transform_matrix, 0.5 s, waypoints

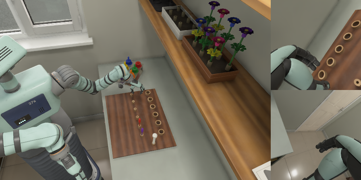R 481 38 363, 0 0 -100, 100 0 0, 81, tips 13 -10 103, 18 89 104, 3 90 105. L 198 589 178, -1 1 -100, -68 -74 0, 36, tips 13 -15 105, 17 -64 105, 3 -63 106. Base. Camera 800 37 1096, -50 45 -74, 66 75 1
right matrix: 0.001 1.000 0.000 0.481 1.000 -0.001 -0.001 0.038 -0.001 0.000 -1.000 0.363; gripper: 0.081; thumb: 0.013 -0.010 0.103; index: 0.018 0.089 0.104; middle: 0.003 0.090 0.105
left matrix: 0.735 -0.678 -0.006 0.198 -0.678 -0.735 0.011 0.589 -0.012 -0.004 -1.000 0.178; gripper: 0.036; thumb: 0.013 -0.015 0.105; index: 0.017 -0.064 0.105; middle: 0.003 -0.063 0.106
base: 0.000 0.000 0.000

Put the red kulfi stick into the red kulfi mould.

left matrix: 0.478 -0.878 -0.005 0.333 -0.878 -0.478 0.004 0.496 -0.006 0.002 -1.000 0.147; middle: 0.003 -0.063 0.105
